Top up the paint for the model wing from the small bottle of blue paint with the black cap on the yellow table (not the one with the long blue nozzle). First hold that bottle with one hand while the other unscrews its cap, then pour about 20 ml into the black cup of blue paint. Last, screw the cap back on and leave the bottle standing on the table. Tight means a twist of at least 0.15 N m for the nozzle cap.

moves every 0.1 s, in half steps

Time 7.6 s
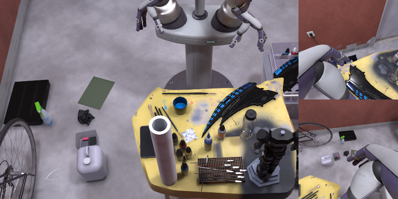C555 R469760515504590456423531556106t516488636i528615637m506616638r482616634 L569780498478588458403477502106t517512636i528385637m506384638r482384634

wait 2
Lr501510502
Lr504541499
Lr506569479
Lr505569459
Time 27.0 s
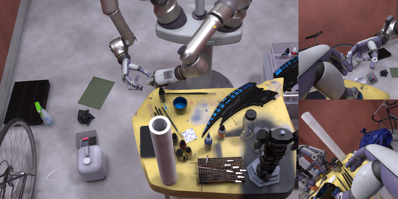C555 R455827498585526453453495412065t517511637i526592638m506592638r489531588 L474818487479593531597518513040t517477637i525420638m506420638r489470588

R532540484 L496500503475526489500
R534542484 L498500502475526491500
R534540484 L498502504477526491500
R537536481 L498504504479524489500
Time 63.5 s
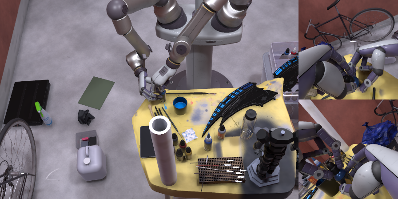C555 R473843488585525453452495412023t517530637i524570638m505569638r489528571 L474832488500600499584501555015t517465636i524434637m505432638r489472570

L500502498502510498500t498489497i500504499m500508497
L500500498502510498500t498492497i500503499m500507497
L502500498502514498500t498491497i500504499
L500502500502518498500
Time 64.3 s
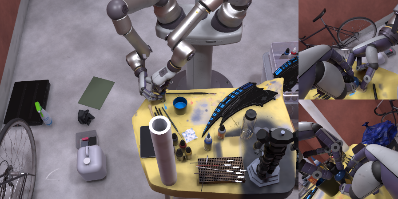C555 R474843488585525453452495412023t517530637i524570638m506569638r489528571 L475832489501600499596499529015t517465636i524434637m506432638r489472570

Rt502539485 L502502500500548498500t499488497i500505499m500508497
L504502501502558498500t499486496i500506498m500509496
L504502499502568500500
L504502499502576500500
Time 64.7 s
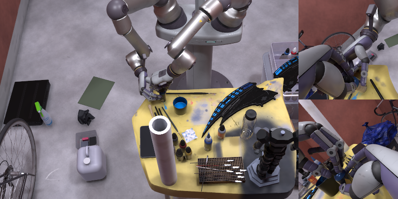C555 R474843488585525453452495412023t517530637i524570638m505569638r489528571 L475832489500600500599500484015t517465636i524435637m505432638r489472570

L504502499500578498500
L502502498500570498500
L502502498502544498500
L502502498
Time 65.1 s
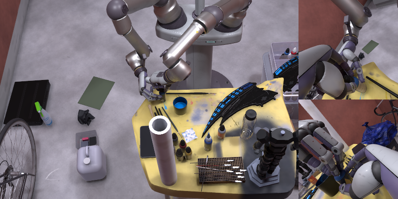C555 R473843488585525453452495412023t517530637i524570638m505569638r489528571 L475832489500600500584500446015t517465636i524435637m506432637r489472570

L502502498
Lt498491497i500502499m500507497
Lt499493498i500502500m500505498
Lt500498500i500501500m500502500
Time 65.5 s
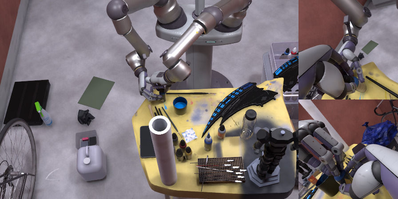C555 R474843488585525453452495412023t517530637i524570638m506569638r489528571 L475832489501600500584500446016t517465636i524434638m505432638r489472570

Lt500501500i500500499m500499500
Lt500501500i500499500m500499500
Lt500502500i500498500m500498500
Lt500502500i500498500m500498500
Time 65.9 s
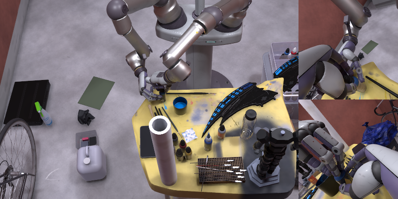C555 R474843488585525453452495412023t517530637i524570638m505569638r489528571 L475832489501600500584500446020t517467637i524432638m506430638r489472570

Lt500506500i501493500m500494500r500500503
Lt500505500m500493499r500499510
Li501494500m500496500r500499512
Lr500498511
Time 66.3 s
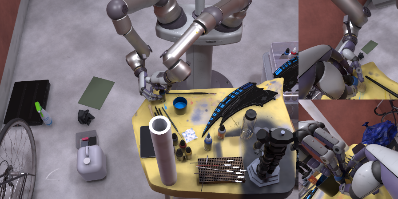C555 R473843488585525453452495412023t517530637i524570638m506569638r489528571 L476833489501600500584500446031t517472637i525426637m506424637r489472579

L500500500498496500500r500498508
L498500500498470502500r500498506
L498498502500442502500
L498498502500426502500
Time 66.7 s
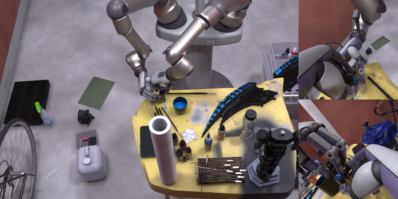C555 R473843488585525453452495412023t517530637i524570638m506569638r489528571 L475833489501600500596499472032t517473637i525424637m506424638r489469588

L498498500500420500500
L498498500500426502500
L498498500498434502500
L498498500498448500500
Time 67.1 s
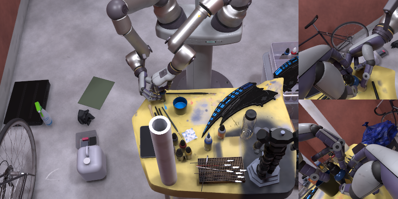C555 R473843488585525453453495412023t517530637i524570638m505569638r489528571 L475833488501600500597499524032t517473637i525424637m506424638r489469588

L498498500500458500500
L498498500500468502500
L498500500498474502500
L498500500498478500500
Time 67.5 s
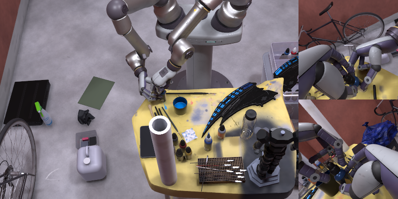C555 R473843488585525453452495412023t517530637i524570638m505569638r489528571 L475833488501600500589499546032t517473637i525424637m506424638r489469588

L498500502500484500500
L500500500500488500500
Rt501539483i498478492m500481491 L500498498500488500500
L500498498500488502500
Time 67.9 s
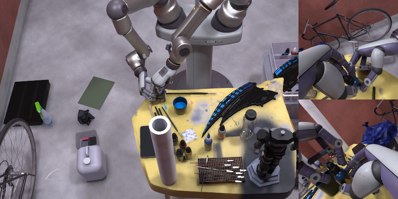C555 R473843488585525453452495412023t517530637i524570638m505569638r489528571 L475832488501600500584499554032t517473637i525424637m506424638r489469588

L500500500500490502500
L500502500500488500500
L498502502500482500500
L498500500498472502500
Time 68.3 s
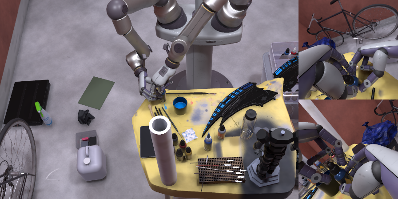C555 R473843488585525453452495412023t516531637i524571639m505570638r489528571 L475833488501600500577499564032t517473637i525424637m505424638r489469588

L498500500498460502500
L498498498500438502500
L499498496502418502500
L499500496500404502500
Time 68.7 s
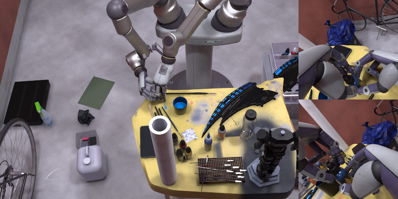C555 R473843488585525453452495412023t516531637i524571639m506570638r489528571 L474832488500600501537499593032t517473637i525424637m505424638r489469588

L499500496498398500500
L498500498500394500500
L500500502500402498500
L499502506500436498500
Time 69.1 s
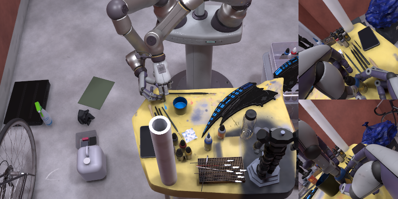C555 R473843488585525453452495412023t516531637i524571639m505570638r489528571 L474832487500600500467500594032t517473637i525424637m505424638r489469588

hold
L500502500500496498500
hold
L500500500
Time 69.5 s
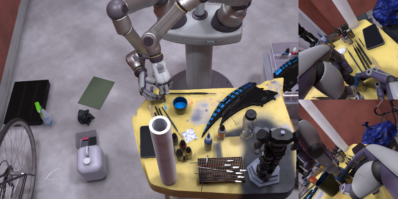C555 R473843488585525453452495412023t516531637i524571639m506570638r489528571 L474833487500600500463500593032t517473637i525424637m506424638r489469588

Lt500498500i500501500m500503500
Lt500496500i500503500m500505500
Lm500505500
Lt500496500i500503500m500505500
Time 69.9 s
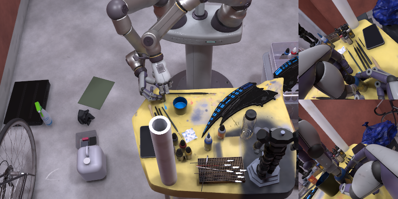C555 R473843488585525453452495412023t516531637i524571639m505570638r489528571 L475832487501600500463500593025t517469637i524427637m506429638r489469588

Lt500497500i500503500m500505500
Lt500497500m500505500
Lt499497501i500503501m500500499
Lt499501500i500503500m500499499
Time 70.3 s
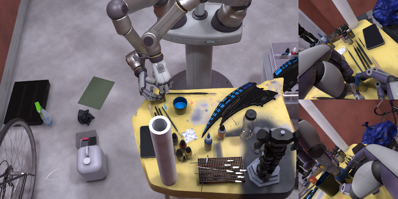C555 R473843488585525453452495412023t516531637i524571639m506570638r489528571 L475832487501600500463500593020t517467637i524430638m506431638r489469588

Li500504500
Li500505500
Lt500492498i500503499m500503499
Lt502481495i499507497m500508497r500501496
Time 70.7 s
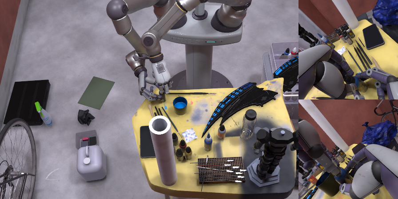C555 R473843488585525453452495412023t516531637i524571639m505570638r489528571 L475832487501600500463500593018t516466636i524433638m505431637r489469588

Lt502481495i499507497m500508497r500502495
Lt502482495i499509497m500508497r500501495
Lt502479493i499511496m500510495r500501495
Lt502476491i499513495m500512494r500501495
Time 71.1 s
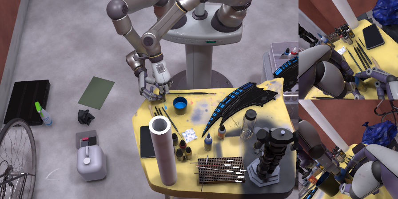C555 R474843488585525453452495412023t516531637i524571639m505570638r489528571 L474833488501600500463500593015t517464636i524433637m506432637r489471581

Lr500501495
L500500500500506500500t502476491m500512495r500501495
L500500500500542500500i499513496r500501495
L500500500500580500500r500501495
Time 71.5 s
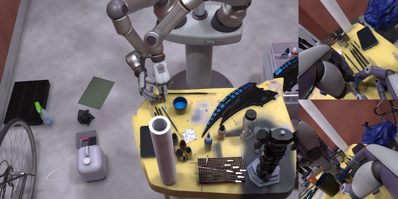C555 R473843488585525453452495412023t516531637i524571639m506570638r489528571 L474833487501600500483500599015t517464636i524433637m505432637r489472575

L502500502500600500500t502474490i499514495m500513494r500500495
L501500506500602500500t502470488i499515494m500514493
L505500507502602500500t503467485i499517493m500516492
L505500505502596500500t503466485i499518493m500517492
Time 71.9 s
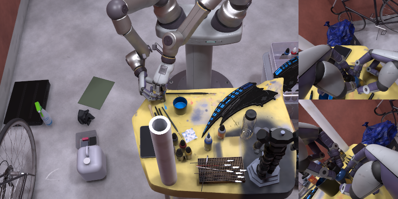C555 R474843488585525453452495412023t516531637i524571639m506570638r489528571 L475833488502600499555500584014t517463636i524433637m505432637r489472571

L504500502502576502500
L502500502502554502500
L502500500502536500500
L502500498500522500500
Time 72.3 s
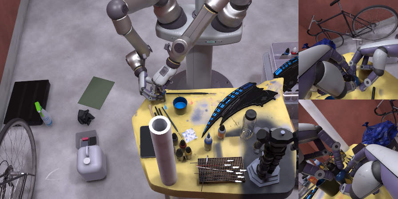C555 R474843488585525453452495412023t516531637i524570639m506570638r489528571 L475833488501600500581500559014t518463636i524433637m506432637r489472571

L500500498500514500500
L500500500500510500500t501469486i499517493m500516492r500500499
L502500500500510498500t500476491i499513496m500512495
L502500500502510498500
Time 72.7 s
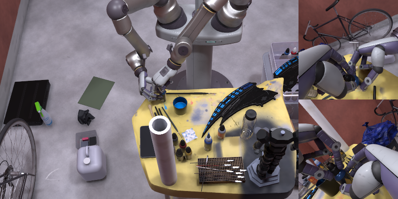C555 R474843488585525453452495412023t516531637i524571639m505570638r489528571 L475833488500600498585501552014t518463636i524432638m506432637r489472570

L502500500502512498500t499476491
L500500500502516498500t499477491i499514495
Rt503539484m500480490 L500500500504520497500
L497500506504526499500t498475490i499515494m500513494
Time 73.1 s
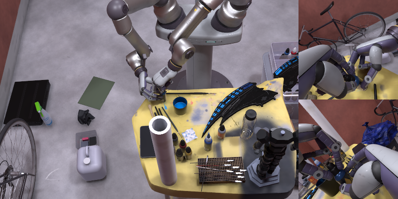C555 R474843488585525453452495412023t516531637i524571639m506570638r489528571 L476833488501600499589500545014t519463636i524432638m505432637r489472570

L499502504502532498500t498472488i499517494m500515493
L504502501500536498500t499468486i499518493m500517492
L502502502500544498500t499467485i498519492m500517491
L502500500500550498500
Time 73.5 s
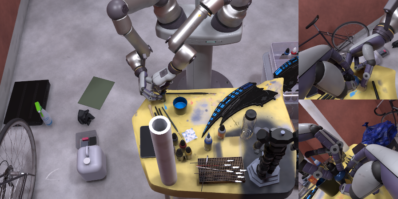C555 R474843488584525453452495412023t516530637i524570639m506569638r489528571 L475833488501600499599499515013t520463636i524433638m505433637r489472570

L504500501502552500500t497467485
L504502501502550500500
L504502499500550498500
L504502499500548498500
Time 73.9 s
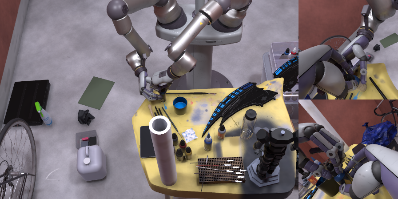C555 R474843488584525452452495412023t516529637i524570638m505569638r489528571 L476833488500600499598500478013t523462636i524432638m505434636r489472570

L504502501502530498500t493467485m500515493
Rm500482492
hold
Lt491467485m500514493
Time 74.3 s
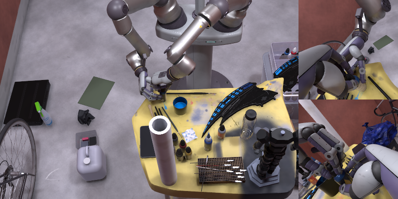C555 R474843488584525452452495412023t516529637i524569638m506568638r489528571 L476833488500600500595500470013t523462636i524432638m506435636r489472570

L500500500500500500500
Lt490467485
hold
Lt489467484
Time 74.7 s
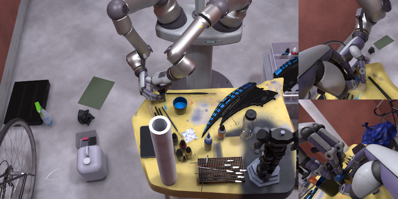C555 R474843488584525452452495412023t516529637i524569638m506568638r489528571 L476833488500600500595500470013t523462636i524432638m505434636r489472570

L500500500500500500500
hold
Lt488467484
hold
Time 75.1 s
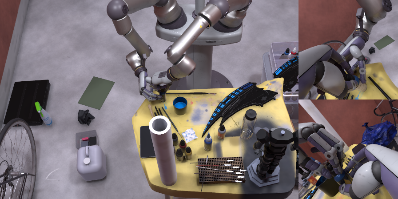C555 R474843488584525452452495413023t517529637i524569638m506568638r489528571 L475833488499600500596501471013t521462636i524432638m506434637r489472570

Lt491469485i499518493m500514493
Lt495485495i500509497m500507497
Lt501500500i500499500m500501500
Lt500501500m500499500
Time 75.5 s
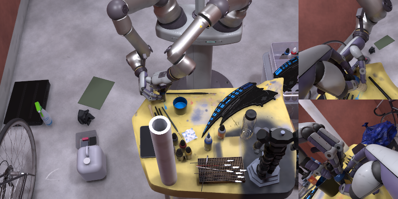C555 R474843488584525452452495412023t516529637i524569638m505569638r489528571 L475833488500600500596500471015t523464637i524430638m505433637r489472570

Lt499502500i500499500m500498500
Lt498502500i500499500m500497500
Lt498503500i500497500m500497500
Lt496511500i501491500m500490500r500500508
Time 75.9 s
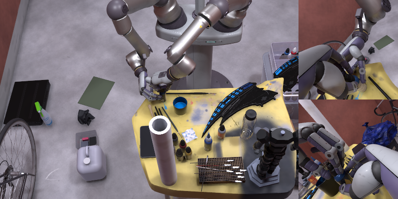C555 R474843488585525453452495412023t516529637i524570638m505569638r489528571 L476833488500600500595500470021t522467637i524428638m506429637r489472570

Lt496511500i501490500m500487500r500499512
Lt496508500i501494500m500491500r500499512
Li500499500m500498500r500498510
Lt498501500r500498507
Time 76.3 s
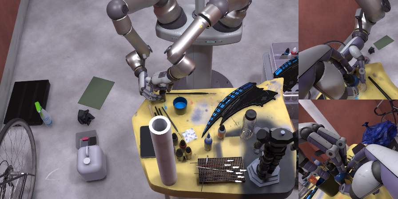C555 R474843488585525453452495412023t516529637i524570638m506569638r489528571 L476833488500600500595500470040t518476637i525420638m505420637r489471585

Rt502539484i498480493m500483492 Lt499501500
Rt500520494i499490497m500492496 L500488500500502498500t499506500i501494500m500495500
Rt500499500i500500499m500501500 L502470500t499510500i501490500m500490500
Ri500501500 L502452502
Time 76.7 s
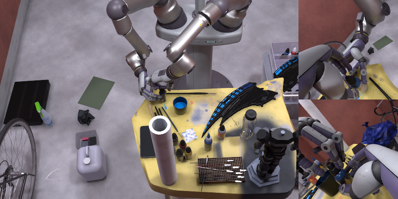C555 R474843488585525453452495412026t517528637i524571638m506570638r489528571 L476828488501600500595500469053t516483637i526413638m505413637r489470588

Rt500498500i500501500m500501500 L503438504t500506500
Rt500498500i500501500m500502500 L511432509i500498500
Rt500497500i500502500m500503500 L518434518
Rt500493499i501508499m500508499r500500507 L525440527
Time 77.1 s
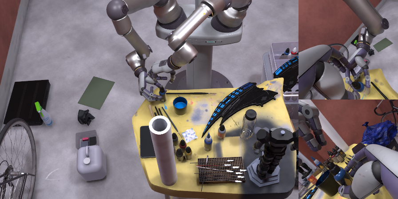C555 R474843488585525453453495412031t517525637i524574639m506573639r489528571 L478814491500600500595500469060t516487637i526410638m505410637r489470588

Rt500490499i501512499m500512499r500501512 L532444534
Rt500487500i501515500m500516500r500501512 L534450535
Rt500485500i502516500m500517500r500502510 L532454534
Ri501513500m500513500r500502506 L526462530
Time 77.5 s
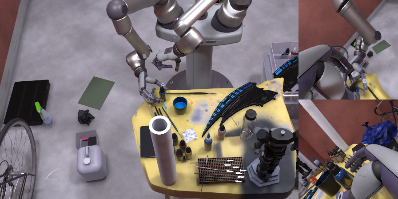C555 R473843488585525453453495412065t517510637i526592638m506592638r489529585 L485804499500600500595500469060t516487637i526410638m506410637r489470588

Rr500501504 L521468523
R491498505r500501502 L512480514
R478494513
R463488521m500501500
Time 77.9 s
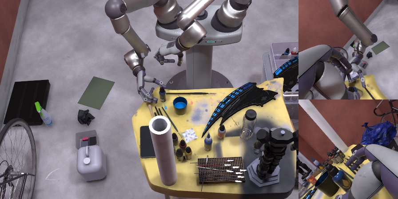C555 R470842490585525453452495412074t517506637i527597638m506597638r489531588 L488800501500600500595500469060t516487637i526410638m505410637r489470588

R452480526
R448470528
R452462526
R461458523
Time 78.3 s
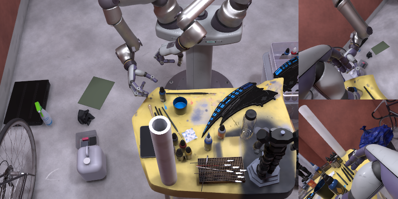C555 R460835496584525453452495412075t517506637i527597638m506597638r489531588 L488800501501600500595500469060t516487637i526410638m506410637r489470588

R469460518
R474464515
R478468511
R487478506
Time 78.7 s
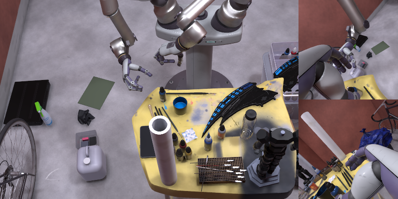C555 R455828499584525453452495412075t517506637i527597638m506597638r489531588 L488800501501600500595500469060t516487637i526410638m506410637r489470588

R496492503 L502500500
hold
R500500500
hold
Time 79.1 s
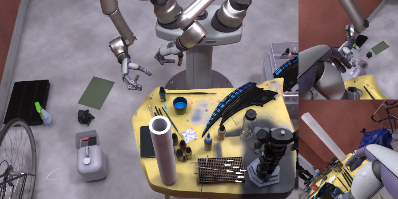C555 R454827499585525453452495412075t517506637i527597638m506597638r489531588 L488800501501600500595499469060t516487637i526410638m506410637r489470588

hold
hold
hold
hold
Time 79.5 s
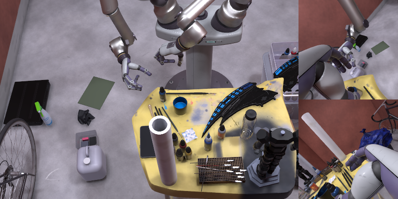C555 R454827499585525453452495412075t517506637i527597638m506597638r489531588 L488800501501600500595499469060t516487637i526410638m505410637r489470588

hold
hold
hold
hold
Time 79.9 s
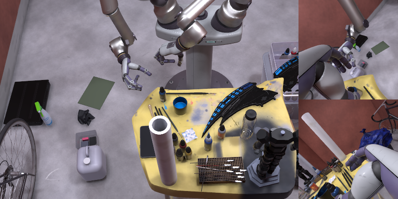C555 R454827499585525453452495412075t517506637i527597638m506597638r489531588 L488800501501600500595499469060t516487637i526410638m505410637r489470588

hold
hold
hold
hold
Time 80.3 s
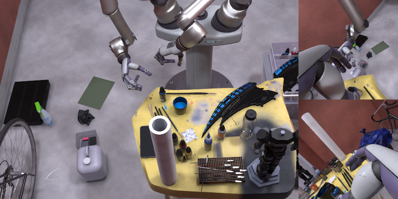C555 R454827499585525453452495412075t517506637i527597638m505597638r489531588 L488800501501600500595499469060t516487637i526410638m506410637r489470588

done
